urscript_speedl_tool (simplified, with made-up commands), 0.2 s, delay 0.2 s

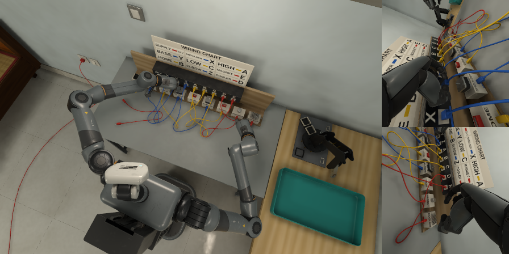R 288 1103 392, 43 84 33, -41 -14 90, 16, tips 18 23 107, 26 69 109, 6 44 75, -13 40 67. L -100 1153 679, 26 84 47, -96 16 24, 3, tips 17 -31 108, 25 -57 109, 6 -45 63, -14 -43 57. Base. Camera 2108, 0 94 34, 100 0 0

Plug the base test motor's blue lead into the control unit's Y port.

right: speedl(in_tool([0.000, 0.000, 0.000, 0.00, 0.00, 0.00]), a=5)
right: rq_move(212)
right: set_thumb([0.000, 0.000, 0.000])
right: set_index([0.000, 0.000, 0.000])
right: set_middle([0.000, 0.000, 0.000])
right: set_ring([0.000, 0.000, 0.000])
left: speedl(in_tool([-0.001, 0.001, 0.011, -0.10, -0.01, -0.08]), a=5)
left: rq_move(255)
left: set_thumb([0.000, 0.000, 0.000])
left: set_index([0.000, 0.000, 0.000])
left: set_middle([0.000, 0.000, 0.000])
left: set_ring([0.000, 0.000, 0.000])
set_base([0.000, 0.000, 0.00])
